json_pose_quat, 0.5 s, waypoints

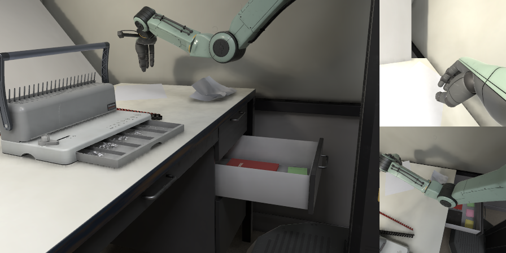R 783 -243 430, 13 -23 -96, 47 -84 26, 15, tips 20 39 149, 27 73 150, 5 74 150, -16 74 145. Camera -13 1172 619, 37 -89 -27, -92 -38 -3
{"arm": {"position": [0.783, -0.243, 0.430], "rotation": [0.129, 0.959, 0.250, 0.032], "gripper": 0.015, "thumb": [0.020, 0.039, 0.149], "index": [0.027, 0.073, 0.150], "middle": [0.005, 0.074, 0.150], "ring": [-0.016, 0.074, 0.145]}}

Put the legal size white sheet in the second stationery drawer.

{"arm": {"position": [0.783, -0.242, 0.420], "index": [0.027, 0.073, 0.151], "middle": [0.005, 0.073, 0.150], "ring": [-0.016, 0.075, 0.145]}}
